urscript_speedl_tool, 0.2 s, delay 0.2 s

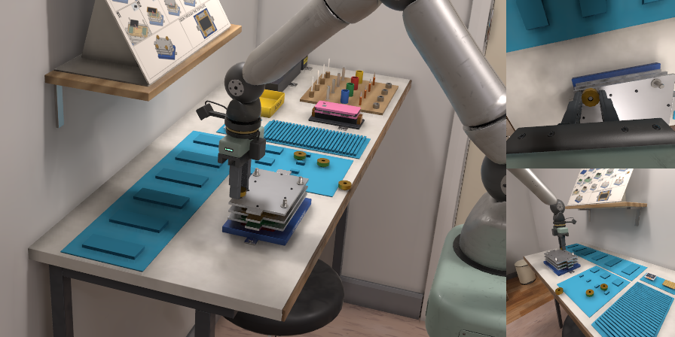R 11 759 1491, 0 100 0, 42 0 91, 27. Camera 839, 2 43 90, 100 -5 0

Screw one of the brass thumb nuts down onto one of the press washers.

speedl(in_tool([-0.001, -0.001, 0.001, 0.02, 0.01, 2.11]), a=5)
rq_move(207)
